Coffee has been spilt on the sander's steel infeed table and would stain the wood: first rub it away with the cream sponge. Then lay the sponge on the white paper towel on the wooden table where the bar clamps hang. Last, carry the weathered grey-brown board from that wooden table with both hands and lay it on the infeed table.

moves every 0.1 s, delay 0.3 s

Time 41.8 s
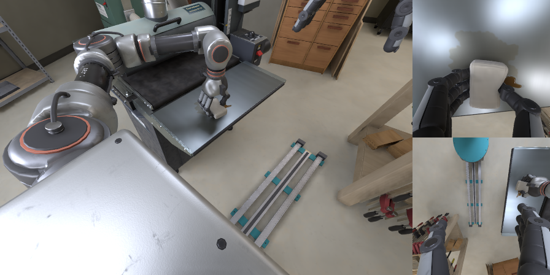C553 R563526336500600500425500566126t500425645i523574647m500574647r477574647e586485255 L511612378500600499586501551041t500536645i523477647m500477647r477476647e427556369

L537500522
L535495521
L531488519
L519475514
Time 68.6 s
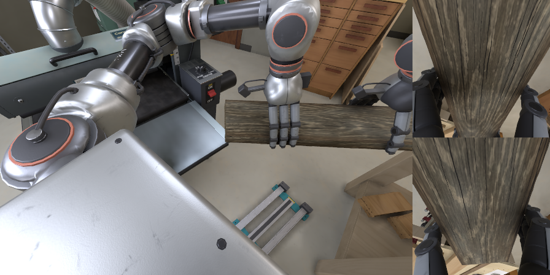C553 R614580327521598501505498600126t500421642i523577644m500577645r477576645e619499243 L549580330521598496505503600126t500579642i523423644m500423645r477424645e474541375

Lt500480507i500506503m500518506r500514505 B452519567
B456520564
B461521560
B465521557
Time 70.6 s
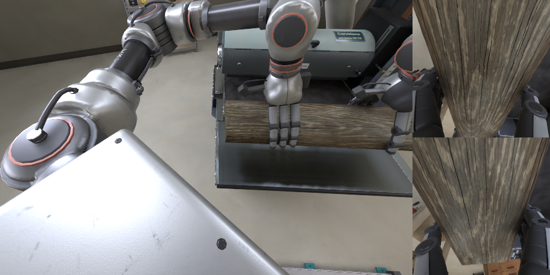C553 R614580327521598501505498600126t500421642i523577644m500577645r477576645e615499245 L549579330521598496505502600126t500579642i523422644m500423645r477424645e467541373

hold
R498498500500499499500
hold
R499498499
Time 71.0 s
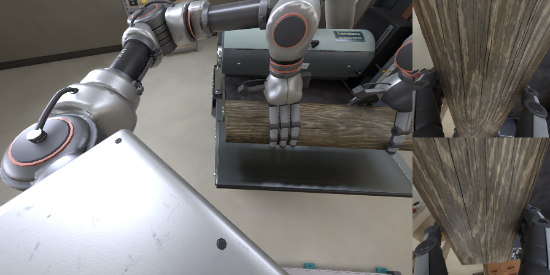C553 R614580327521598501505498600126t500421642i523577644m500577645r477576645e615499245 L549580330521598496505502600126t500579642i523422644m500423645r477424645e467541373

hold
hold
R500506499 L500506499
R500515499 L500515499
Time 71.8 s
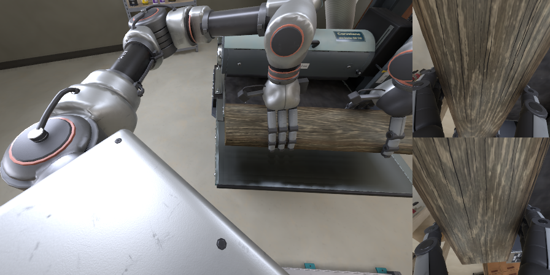C553 R614587327521598501505498600126t500421642i523577644m500577645r477576645e616502246 L549586330521598497505502600126t500579642i523422644m500423645r477424645e467545373

R501532498e503515508 L501533499
R500526499501499500500e503514506 L500526499i500505502m500518506r500514505
R500520499e506516504 L500519499
R500514499e509519502 L500514499
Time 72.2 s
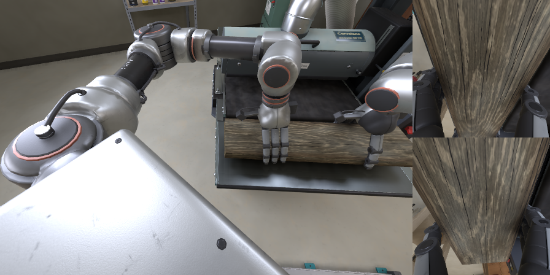C553 R615603327521598501505498600126t500421642i523577644m500577645r477576645e618509249 L550603330521598496506503600126t500580642i523422644m500424645r477425645e466553372

R500511499e507515501 L499511499
R500510499 L499510499
R499505499 L499505500
hold
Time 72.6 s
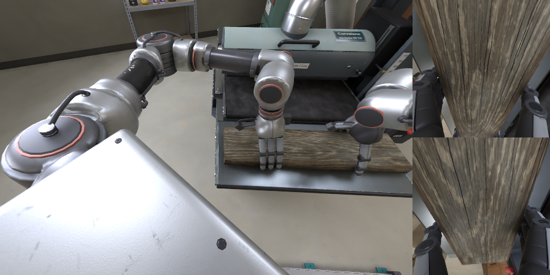C553 R616611327521598502505497600126t500420642i523577644m500576645r477576645e621516250 L551611330521598497505502600126t500580642i523423644m500424645r477425645e466557372

hold
R500505499499501500500t500517506i500492503m500489504r500490503 L500504500t500485506i500503502m500513505r500510504
Rt500506502i500497501m500496501r500497501 Lt500495502i500501500m500504502r500503501
Rt500499500i500501500m500501500r500501500 Lt500501500i500500499m500499500r500499500
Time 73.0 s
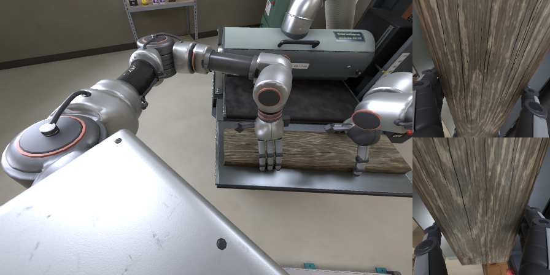C553 R616611327522598502505497600126t500420642i523577644m500576645r477576645e621517251 L551611330521598497505502600126t500580642i523422644m500424645r477424645e466558373

R500505499500500501500t500499500m500501499 Lt500501499i500499499m500499499r500499499
R500504499t500498500i500501500m500501499r500501499 Lt500501499i500498499m500499499r500499499
Rt500499500i500501500m500501499r500501499 Lt500501499i500497499m500499499r500498499
Rt500496498i500504498m500505497r500505497 Lt500505497i500494496m500494496r500493496
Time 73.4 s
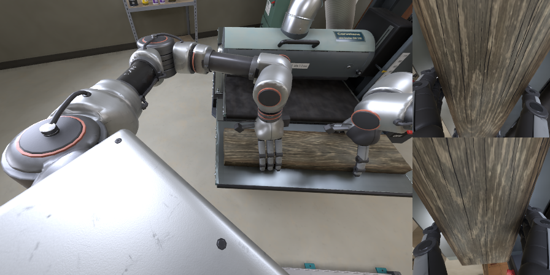C553 R616612327521598502505497600126t500418641i523580643m500579644r477578644e621517251 L551612330521598497505502600126t500583640i523421643m500421644r477422645e466558373

Rt500492494i500509494m500512492r500511492 Lt500511492i500487491m500489492r500487491
Rt500488490i500511492m500516490r500516490 Lt500512491i500487491m500488491
Rt500491492i500510492m500511493r500511492 Lt500507495i500493495m500492494
Rt500495496i500504496m500504497r500504497 Li500499499
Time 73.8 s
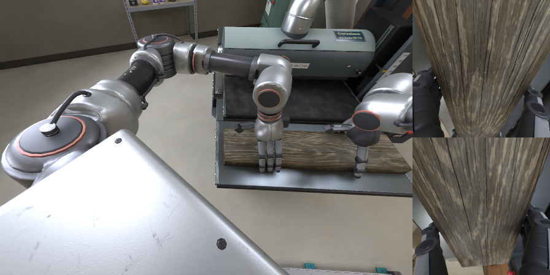C553 R616612327521598501505497600126t500413639i523584641m500584641r477583641e621517251 L551612330521598497506502600126t500587638i523415639m500416641r477416641e466558372

Rt500499500i500501499m500498500r500499500
Rt500501501
Lt500499501
hold
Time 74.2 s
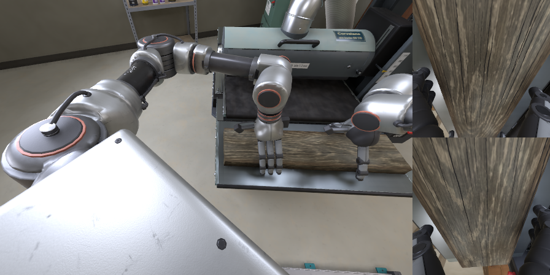C553 R616612327521598501505497600126t500405632i523592634m500593634r477592635e621517251 L551612330521598497506502600126t500594632i523408635m500409635r477409635e466558372

hold
Ri500499500m500501500 L500499500
hold
R500498500 L500498500
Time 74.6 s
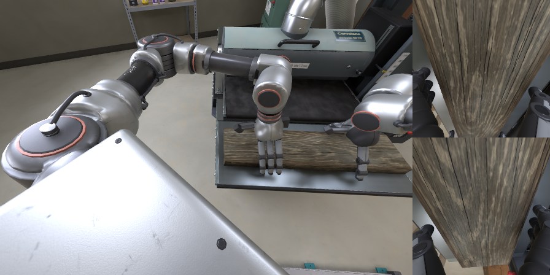C553 R616612327521598501505497600126t500406633i523592634m500591635r477592635e621517251 L551612330521598497506502600126t500593633i523408635m500409635r477409635e466558372

R500491500 L500491500
R500482500i500501500 L500482500
R499473499 L500473499
R499466497e497480492 L500467497
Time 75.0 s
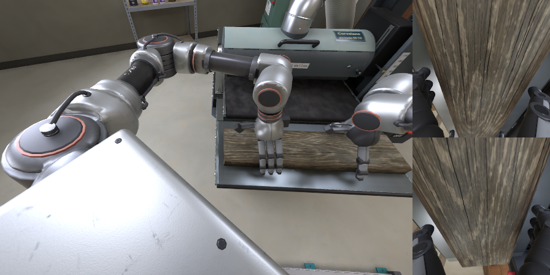C553 R616612326521598501505498600126t500407633i523591635m500592635r477592635e621517251 L551611330521598497506502600126t500593633i523408635m500409635r477409635e466558372

R499463492 L500463493
R499461488 L499462488
R500462483 L499462483
R499465481e501478479 L499465481e513477498
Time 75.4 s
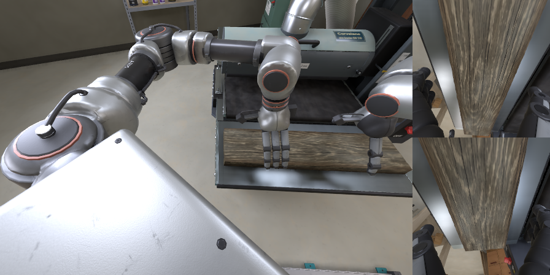C553 R615597325521598502505497600126t500407633i523592635m500592635r477592635e621509246 L551597328521598497506502600126t500593633i523408635m500409635r477409635e468551373

R499473484 L500473485
R499482490 L499482490
R500491496 L500491496
hold
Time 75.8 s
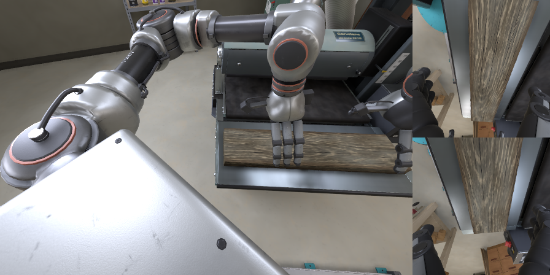C553 R615584318521598502505497600126t500407633i523592635m500592635r477592635e622502239 L550583322521598497506502600126t500593633i523408635m500408635r477409635e472544372

hold
hold
hold
hold
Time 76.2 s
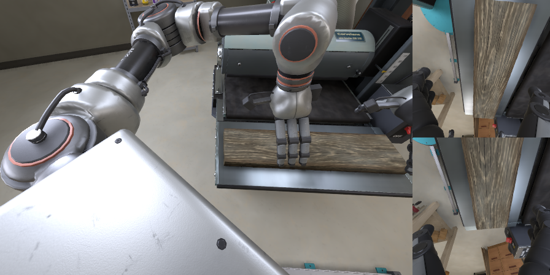C553 R615580316521598501505497600126t500407633i523592635m500592635r477592635e622499235 L550580320521598497506502600126t500593633i523408635m500408635r477409635e474540371

hold
hold
hold
hold
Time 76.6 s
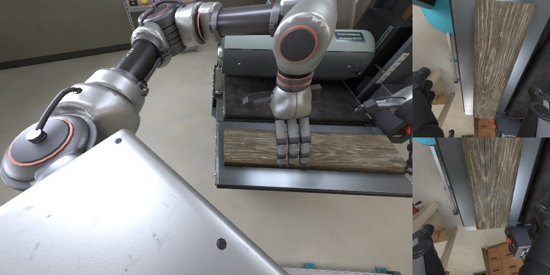C553 R615580316521598501505497600126t500407633i523592635m500592635r477592635e622499236 L550580320521598497506502600126t500593633i523408635m500408635r477409635e474541372

hold
hold
hold
hold
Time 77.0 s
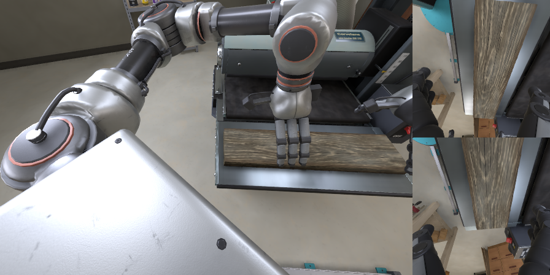C553 R615580316521598501505497600126t500407633i523592635m500592635r477592635e622499236 L550580320521598497506502600126t500593633i523408635m500408635r477409635e474541372

hold
hold
hold
hold
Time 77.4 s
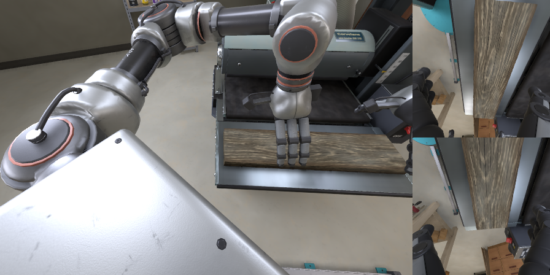C553 R615580316521598501505497600126t500407633i523592635m500592635r477592635e622499236 L550580320521598497506502600126t500593633i523408635m500408635r477409635e474541372

hold
hold
hold
hold
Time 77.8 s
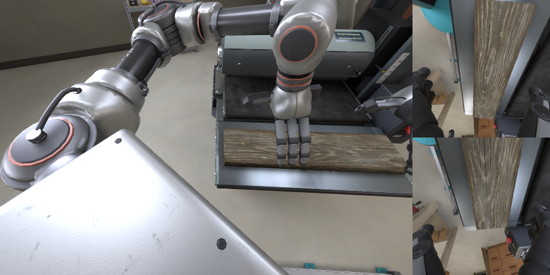C553 R615580316521598501505497600126t500407633i523592635m500592635r477592635e622499236 L550580320521598497506502600126t500593633i523408635m500408635r477409635e474541372

done
